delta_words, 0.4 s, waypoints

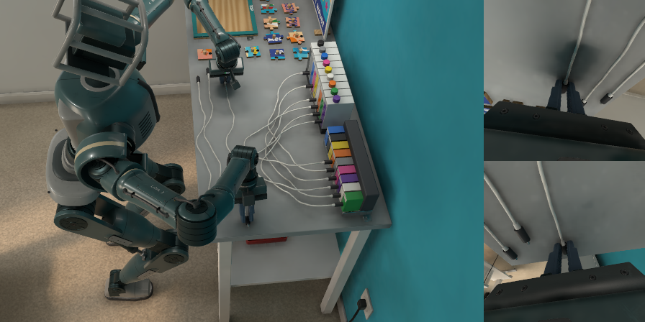R 56 1333 752, 7 94 -33, 98 0 20, 12. L -17 1333 1295, -4 94 33, -99 0 -14, 12. Base. Camera 1348, 3 81 58, 100 -3 0

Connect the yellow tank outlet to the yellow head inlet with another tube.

R right 1 up 3 away 1 ccw 1 close 12 L right 3 up 2 tipaway 0 close 11
